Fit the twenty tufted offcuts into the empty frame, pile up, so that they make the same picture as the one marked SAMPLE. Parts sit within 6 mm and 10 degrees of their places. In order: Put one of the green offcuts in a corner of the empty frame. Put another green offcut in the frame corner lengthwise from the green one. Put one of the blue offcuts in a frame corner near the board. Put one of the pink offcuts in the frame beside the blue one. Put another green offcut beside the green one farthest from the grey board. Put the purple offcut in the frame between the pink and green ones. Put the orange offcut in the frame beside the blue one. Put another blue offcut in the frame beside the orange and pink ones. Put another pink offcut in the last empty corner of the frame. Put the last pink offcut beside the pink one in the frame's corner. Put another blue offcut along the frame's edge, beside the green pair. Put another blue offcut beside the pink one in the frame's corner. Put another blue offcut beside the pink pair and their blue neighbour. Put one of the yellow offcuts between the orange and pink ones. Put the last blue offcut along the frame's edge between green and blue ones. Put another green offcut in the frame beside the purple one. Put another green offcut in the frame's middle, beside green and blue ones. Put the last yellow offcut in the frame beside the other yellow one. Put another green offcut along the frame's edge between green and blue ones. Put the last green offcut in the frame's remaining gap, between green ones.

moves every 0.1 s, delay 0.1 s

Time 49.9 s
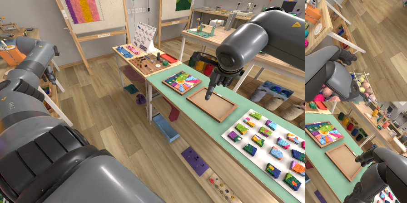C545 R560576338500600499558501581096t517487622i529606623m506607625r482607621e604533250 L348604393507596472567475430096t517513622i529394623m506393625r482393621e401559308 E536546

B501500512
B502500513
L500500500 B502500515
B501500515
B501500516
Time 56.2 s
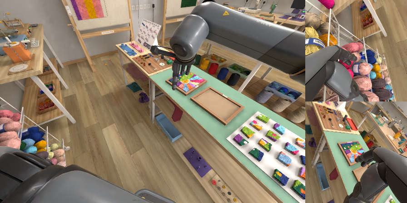C547 R517575352500600499526501597096t517487622i529606623m506607625r482607621e590533285 L300604329516596476587475458096t517513622i529394623m506393625r482394621e379558269 E516547

E361510
E378508
E406506
E441504
hold
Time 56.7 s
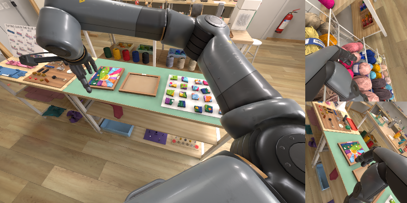C550 R431574333501600500456501590096t517487622i529606623m506607625r482607621e530532330 L282602173528596493593475525096t517513622i529394623m506393625r482394621e382557179 E475550

hold
hold
hold
hold
hold
L504499505500500502500
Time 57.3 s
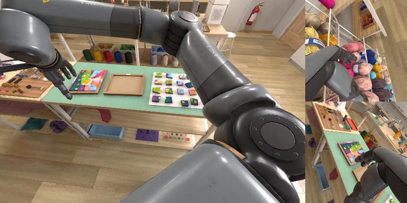C550 R421574326501600500447501585096t517487622i529606623m506607625r482607621e519531332 L289602151528596495590475534096t517513622i529394623m506393625r482394621e387557168 E469550

L508498512501501504500
L514495518501501504500
L519493526501501504500
L524491534501502504500
L527490539501502504500
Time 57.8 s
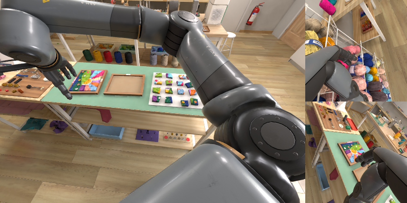C550 R421574326501600500447501585096t517487622i529606623m506607625r482607621e519531333 L295600161521598496593481533096t517513622i529394623m506393625r482393621e395561157 E469550

L528490541502502504500
L528491541502502503500
L528491542501502503500e510507493
L528490542501502504500e508504494
L528491542501503503500
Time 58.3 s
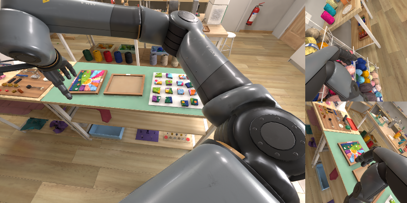C550 R421574326501600500447501585096t517487622i529606623m506607625r482607621e519532332 L311594184512599497595489529096t517513622i529394623m506393625r482393621e404568149 E469550

L528491542501503503500
L527491542502502503500
L527491542502502503500e498501502
L527490542501503504500e495497503
L528490542501503504500e492496506
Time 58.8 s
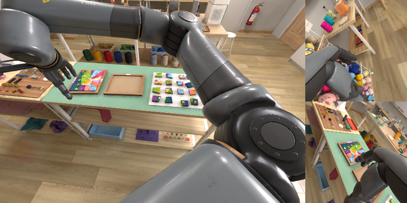C550 R421574326501600500447501585096t517487622i529606623m506607625r482607621e519531332 L326589207504600499597496524096t517513622i529394623m506393625r482393621e406570148 E469550

L528490542501502503500e489494508
L527490541500502501500
L527491541500502500500
L526490541501502500500
L523491536501502500500e484478513
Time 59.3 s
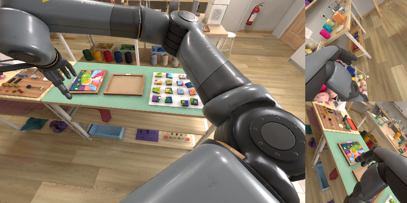C550 R421574326501600500447500585096t517487622i529606623m506607625r482607621e519531332 L341584230500600500598500520096t517513622i529394623m506393625r482393621e399566153 E469550

L519492529500502500500e487470510
L515495521e491475508
L510497514
L504498507501501499500
L501499502
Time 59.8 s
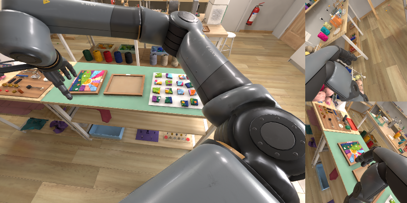C550 R421574326501600500447500585096t517487622i529606623m506607625r482607621e519532332 L350581242500600499598500518096t517513622i529394623m506393625r482393621e392554159 E469550

hold
hold
L498500505
L496500511
L493500518500501500500
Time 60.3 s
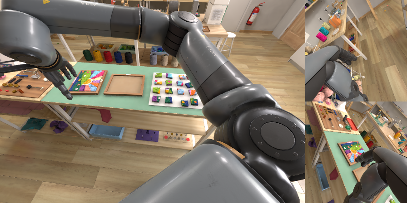C550 R421574326501600500447500585096t517487622i529606623m506607625r482607621e519532333 L349581244500600500598500517096t517513622i529394623m506393625r482393621e392554160 E469550

L491499523500502500500
L490499525500502500500
L490499524500502501500
L492499519
L495499513
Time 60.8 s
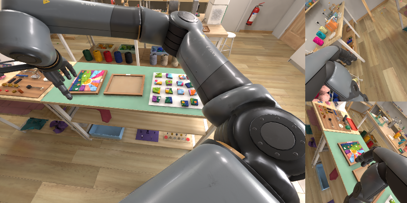C550 R421574326501600500447500585096t517487622i529606623m506607625r482607621e519532332 L344581256500600499599500515096t517513622i529394623m506393625r482393621e388538169 E469550

L497499506
L499499501
hold
hold
hold
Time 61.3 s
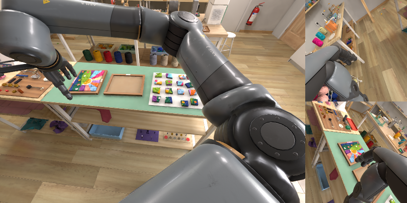C550 R421574326501600500447500585096t517487622i529606623m506607625r482607621e519532333 L343581259500600500599500514096t517513622i529394623m506393625r482393621e388530173 E469550

B507500500
B519500500
B531500500
B542500500
B551500500
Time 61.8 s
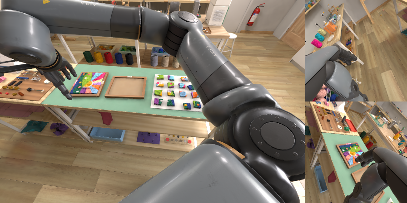C550 R421574326500600500447500585096t517487622i529606623m506607625r482607621e520532332 L343581259500600500599500514096t517513622i529394623m506393625r482393621e389531171 E469550

B557500501
B560500501
B560500501
B557500500
B552500500
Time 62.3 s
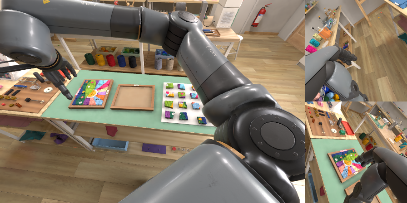C550 R421574326501600500447501585096t517487622i529606623m506607625r482607621e521532330 L343581259500600500599500514096t517513622i529394623m506393625r482393621e390530169 E469550

B544500500
B533500500
B520500500
B508500500
hold
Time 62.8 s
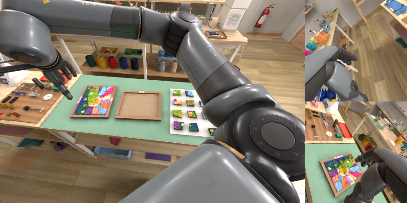C550 R421575326501600499447501585096t517487622i529606623m506607625r482607621e520531331 L343581258500600499599500514096t517513622i529394623m506393625r482393621e389530171 E469550

hold
hold
hold
hold
hold
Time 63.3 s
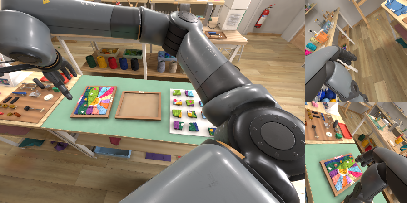C550 R421574326501600500447501585096t517487622i529606623m506607625r482607621e519532332 L343581259500600500599500514096t517513622i529394623m506393625r482393621e388530172 E469550

hold
hold
hold
hold
Rr500499500
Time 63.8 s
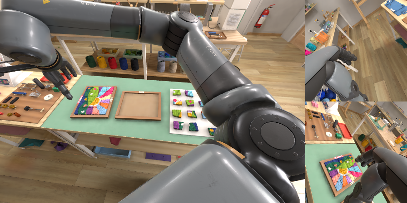C550 R421574326501600500447500585096t517487622i529606623m506607625r482607621e519532333 L343581259500600500599500514096t517513622i529394623m506393625r482393621e388530172 E469550

Rr502480501
Rr504448488
Rr505437458
Rr503457448
Rr501484460
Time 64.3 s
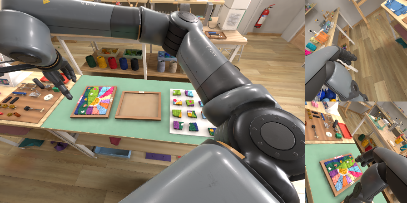C550 R421574326501600500447500585096t517487622i529606623m506607625r487545596e519532333 L343581259500600500599500514096t517513622i529394623m506393625r482393621e388530172 E469550

hold
Rr500500494
hold
R500501499499500500500
R500503497497500501500
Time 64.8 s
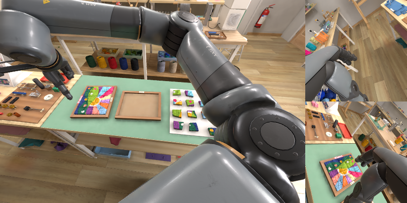C550 R421574326501600500447501585096t517487622i529606623m506607625r487540567e519532333 L343581259500600500599500514096t517513622i529394623m506393625r482393621e388530172 E469550

R499506493495499501500
R499509489492498502500
R499511485488498503500e505509503
R499512482486499504500e505509503
R499513479483499505500e507514504
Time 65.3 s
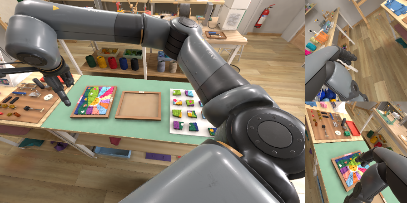C550 R420578319497599484445512583096t517487622i529606623m506607625r487540567e521535333 L343581259500600500599500514096t517513622i529394623m506393625r482393621e388530172 E469550

R499513475479499506500e510520505
R498511472476500507500e509521504
R498507470474501507500e512522504
R499502469471502508500e512527503
R498497470468504509500e516527503
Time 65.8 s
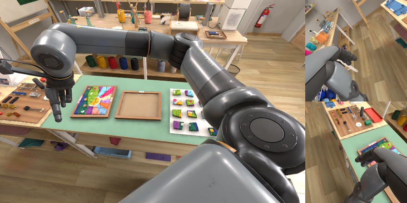C550 R419583303486582444442539572096t517487622i529606623m506607625r487540567e525545336 L343581259500600500599500514096t517513622i529394623m506393625r482393621e388531172 E469550

R498492473465506510500e516530501
R498485479462508510500e520531500
R498479488460511509500e521531498
R498476498458514508500e523533496
R498473511456518508500e525535493
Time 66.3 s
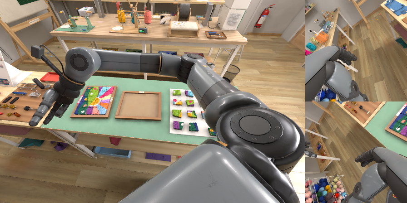C550 R417573290463523410442570542096t517487622i529606623m506607625r487540567e535561336 L343581259500600500599500514096t517513622i529394623m506393625r482393621e388530172 E469550

R499475525454521507500e526536490
R502481541452523506500e529534488
R506489556450525504500e531533485
R510499567449527502500e531532482
R516509571450527500500e530528481
